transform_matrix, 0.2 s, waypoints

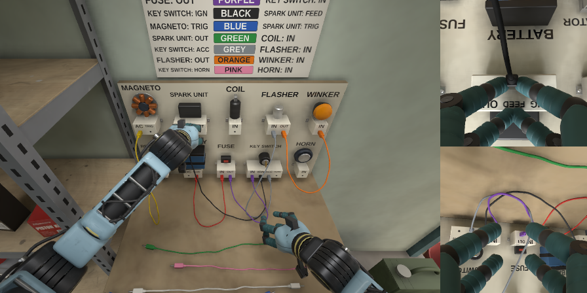R 448 -149 938, 74 27 -62, -34 94 0, 23, tips 19 -19 131, 19 20 132, -19 20 131, -19 -19 131. L 659 98 1107, 89 -2 -45, 3 100 1, 4, tips 19 9 129, 19 -12 129, -19 -5 131, -19 4 132. Base. Head 0 41. Camera 135 0 1500, 76 0 -66, 0 -100 0
right matrix: -0.580 -0.343 0.739 0.448 -0.211 0.939 0.270 -0.149 -0.787 0.001 -0.617 0.938; gripper: 0.023; thumb: 0.019 -0.019 0.131; index: 0.019 0.020 0.132; middle: -0.019 0.020 0.131; ring: -0.019 -0.019 0.131
left matrix: -0.454 0.031 0.890 0.659 0.025 0.999 -0.022 0.098 -0.890 0.012 -0.455 1.107; gripper: 0.004; thumb: 0.019 0.009 0.129; index: 0.019 -0.012 0.129; middle: -0.019 -0.005 0.131; ring: -0.019 0.004 0.132
base: 0.000 0.000 0.000
head: 0.001 0.714

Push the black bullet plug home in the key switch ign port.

right matrix: -0.581 -0.343 0.738 0.449 -0.210 0.939 0.271 -0.149 -0.786 0.002 -0.618 0.938; middle: -0.019 0.019 0.132
left matrix: -0.376 0.012 0.926 0.663 0.010 1.000 -0.009 0.099 -0.927 0.006 -0.376 1.108; gripper: 0.000; thumb: 0.019 -0.020 0.110; index: 0.019 0.034 0.083; middle: -0.019 0.041 0.081; ring: -0.019 -0.043 0.079
head: 0.003 0.713
